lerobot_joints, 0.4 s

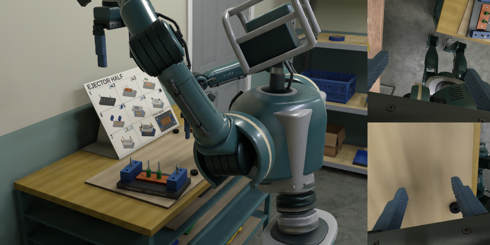R joints 117 60 -122 115 -81 77 -44, 410 -274 106, 0 0 -100, -100 -8 0, 63. L joints -15 147 54 79 145 -115 38, 347 231 496, 0 0 -100, 0 -100 0, 110. Torso joints 411. Base. Camera -332 1073 713, 48 -81 -34, -86 -51 0
{"right_j1.pos": 117.4, "right_j2.pos": 59.6, "right_j3.pos": -121.8, "right_j4.pos": 114.8, "right_j5.pos": -80.8, "right_j6.pos": 77.2, "right_j7.pos": -44.1, "right_grip.pos": 57, "left_j1.pos": -15.3, "left_j2.pos": 146.8, "left_j3.pos": 54.2, "left_j4.pos": 78.8, "left_j5.pos": 144.7, "left_j6.pos": -115.1, "left_j7.pos": 38.3, "left_grip.pos": 100, "t1.pos": 411.3, "forward.pos": 0.0, "left.pos": 0.0, "turn_left.pos": 0.0}

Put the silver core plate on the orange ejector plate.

{"right_j1.pos": 118.3, "right_j2.pos": 67.8, "right_j3.pos": -123.8, "right_j4.pos": 104.0, "right_j5.pos": -81.9, "right_j6.pos": 80.4, "right_j7.pos": -60.2, "right_grip.pos": 63, "left_j1.pos": -15.3, "left_j2.pos": 146.7, "left_j3.pos": 54.2, "left_j4.pos": 79.0, "left_j5.pos": 144.6, "left_j6.pos": -115.0, "left_j7.pos": 38.4, "left_grip.pos": 100, "t1.pos": 412.0, "forward.pos": 0.0, "left.pos": -0.1, "turn_left.pos": 0.0}
